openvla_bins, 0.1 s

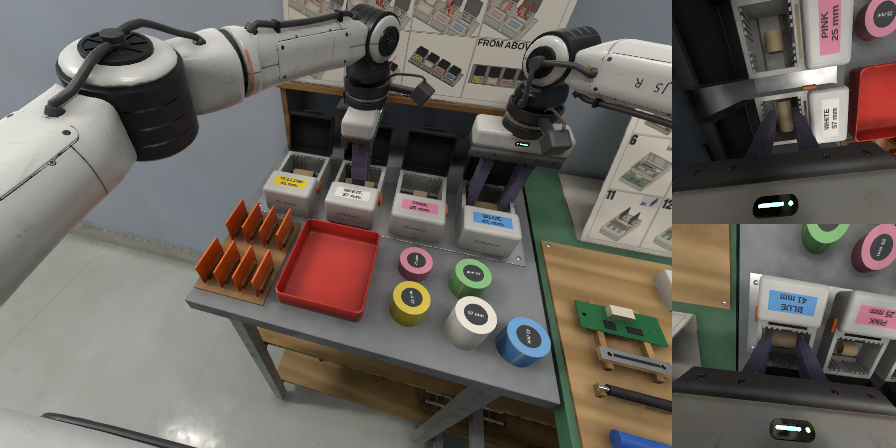R 271 -31 568, 0 66 75, -96 -20 18, 40. L 48 -82 607, 0 66 75, -27 72 -64, 30. Base. Head 12 49. Camera 427, 0 -66 -75

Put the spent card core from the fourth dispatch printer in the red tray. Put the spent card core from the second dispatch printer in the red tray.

128 128 128 128 128 128 65 128 128 128 128 128 128 37 128 128 128 128 128
